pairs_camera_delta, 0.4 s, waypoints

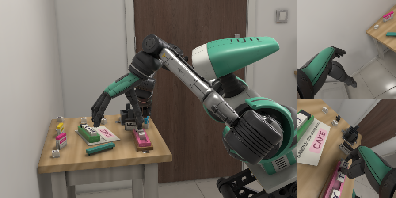R -38 108 1497, 3 97 25, -15 -24 96, 10, tips 16 29 124, 16 62 125, 7 45 62, -10 43 56, -22 42 51. L -79 57 1033, 3 97 23, 100 -4 3, 96, tips 15 12 123, 21 -106 124, 4 -106 125, -13 -107 122, -28 -104 102. Camera 501, -3 -97 -24

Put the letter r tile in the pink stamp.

R: position x=+4 y=+9 z=-23 rotation rx=-0.1 ry=-0.6 rz=-0.2 grip=-10 thumb thumb_x=+2 thumb_y=+18 thumb_z=-5 index index_x=+3 index_y=-17 index_z=-7 middle middle_x=+0 middle_y=+0 middle_z=+0 ring ring_x=+0 ring_y=+0 ring_z=+0 little little_x=+1 little_y=-1 little_z=+1 | L: position x=+0 y=+0 z=+0 rotation rx=+0.5 ry=-0.6 rz=-0.2
